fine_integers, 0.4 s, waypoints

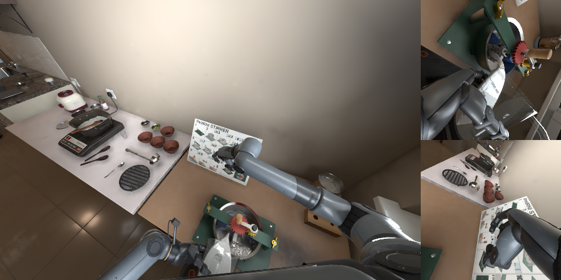R 530 -97 208, 0 1 -100, 77 64 1, 15, tips 17 25 107, 26 69 109, 6 44 75, -13 40 67. L 151 -18 171, -58 -81 9, -28 30 91, 96, tips 17 15 121, 30 -113 119, 6 -110 124, -18 -106 122. Base. Head -4 46. Camera 130 -6 803, 69 -5 -72, -7 -100 0
52960,-9717,20807,-13276,-28436,-121,1492,1683,2466,10714,2594,6852,10880,560,4362,7494,-1308,3993,6653,15114,-1781,17114,12855,-7326,-1670,9600,1693,1496,12068,2988,-11328,11891,560,-11021,12356,-1785,-10571,12198,0,0,0,-722,8022

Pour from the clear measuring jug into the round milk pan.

52965,-9712,20811,-13276,-28436,-120,1533,1692,2427,10693,2545,6863,10875,560,4360,7474,-1321,3991,6664,15338,-1915,17517,13041,-6855,-2129,9533,1714,-502,12468,2988,-9828,12391,460,-9529,12554,-1888,-9791,12374,13,0,-2,-731,8016
